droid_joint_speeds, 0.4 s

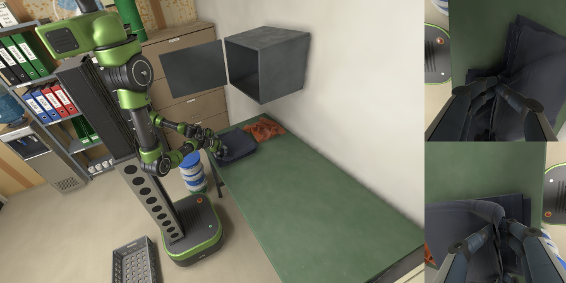R joints -43 -17 89 -64 -43 -96, 399 -57 54, 34 0 -94, -94 4 -34, 0, tips 0 -8 146, 12 8 146, -12 8 147. L joints -41 -19 91 -64 -41 -96, 394 75 54, 34 0 -94, 94 5 34, 0, tips 0 9 146, 12 -5 147, -12 -5 147. Torso joints 808. Base. Camera 133 -942 935, 18 76 -63, 91 -37 -18

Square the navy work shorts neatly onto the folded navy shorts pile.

[-0.09, -0.08, 0.02, -0.14, -0.05, 0.20, 1.00, 0.000, 0.000, 0.000, 0.000, 0.000, 0.000, 0.000, 0.000, 0.000, -0.14, -0.05, 0.00, -0.15, -0.10, 0.22, 1.00, 0.000, 0.000, 0.000, 0.000, 0.000, 0.000, 0.000, 0.000, 0.000, 0.000, 0.000, 0.000, 0.000]
